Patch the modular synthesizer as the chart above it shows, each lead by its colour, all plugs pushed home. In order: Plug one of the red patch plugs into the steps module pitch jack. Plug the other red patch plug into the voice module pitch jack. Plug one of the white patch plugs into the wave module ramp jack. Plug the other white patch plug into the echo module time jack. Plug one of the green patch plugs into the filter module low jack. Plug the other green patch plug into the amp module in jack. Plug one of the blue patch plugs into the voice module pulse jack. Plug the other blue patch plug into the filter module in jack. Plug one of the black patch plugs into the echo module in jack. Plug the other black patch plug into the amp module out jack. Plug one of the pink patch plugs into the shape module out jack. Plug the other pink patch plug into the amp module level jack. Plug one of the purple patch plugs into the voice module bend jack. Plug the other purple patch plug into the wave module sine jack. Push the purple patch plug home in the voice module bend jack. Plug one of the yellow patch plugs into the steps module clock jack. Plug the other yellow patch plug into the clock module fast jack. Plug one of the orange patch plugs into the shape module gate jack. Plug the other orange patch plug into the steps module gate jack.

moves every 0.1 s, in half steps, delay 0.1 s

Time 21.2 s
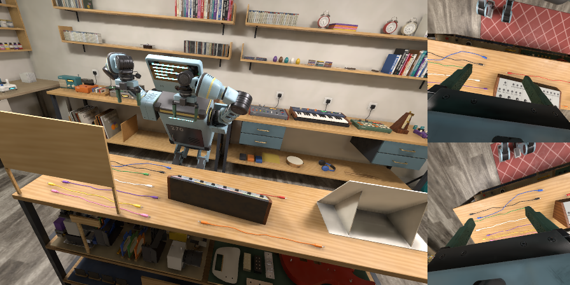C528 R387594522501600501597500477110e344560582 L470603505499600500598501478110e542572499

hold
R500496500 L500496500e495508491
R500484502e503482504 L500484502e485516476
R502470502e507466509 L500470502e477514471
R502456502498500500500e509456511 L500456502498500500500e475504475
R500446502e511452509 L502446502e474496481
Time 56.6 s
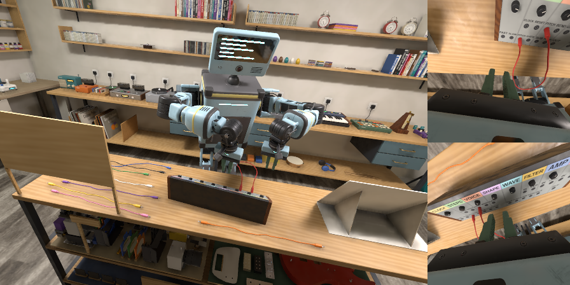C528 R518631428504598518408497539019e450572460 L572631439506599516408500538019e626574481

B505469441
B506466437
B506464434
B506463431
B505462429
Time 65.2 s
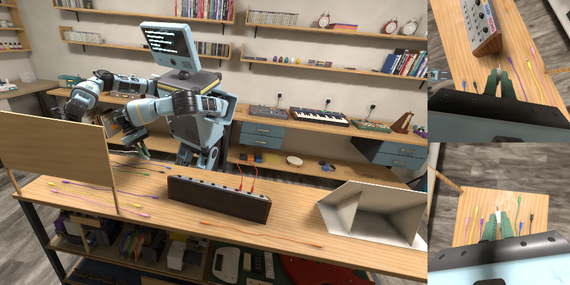C528 R325633469451587502483488598011e347568543 L433633448549585479432522430011e478562446

R629500482511474477500 L525502481525544511500e564502472
R631498480511474477500 L524502483525544511500e566504474
R631500482511476477500 L526502483525544511500e563506478
R633504482511476477500 L526504483525544509500
R631500482509476477500 L524500483525544511500
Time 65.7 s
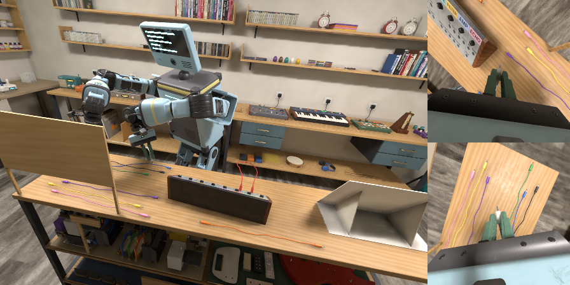C528 R360631463470595501457485589011e354566535 L440632443532593484408526471011e495562438

R631500482509476477500 L526502483525546511500
R627500482511476479500e548508456 L526502485525544511500
R613500486510478481500e547506460 L522500487523540509500
R588498489508482483500e538510470 L517502490519534508500
R549498494506484485500e518510484 L509502495517530508500e529520496
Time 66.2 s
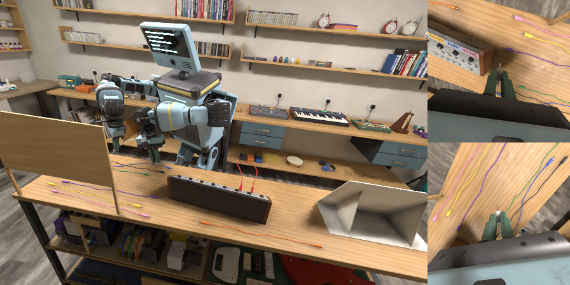C528 R397631458490599506435489575011e367569522 L447632438517598497403517519011e514567434

R518502498506486485500 L502506502515528506500
R504504502506482483500 L498510504519534506500
R502498502506478481500 L496506503521538509500
R504500502508480483500 L500510504521534509500
R504500502508486487500 L500508504515526508500
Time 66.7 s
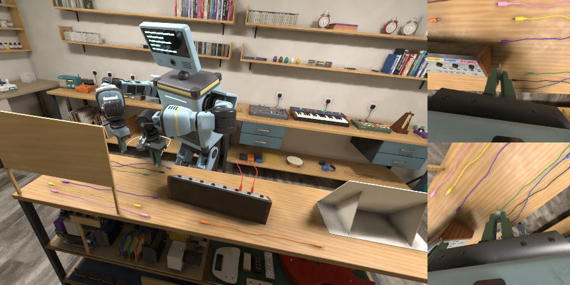C528 R401631458503599511423496563011e367573522 L447634438512599509412506547011e517572433

L500502502507516505500
R500500500500498498500
hold
hold
hold
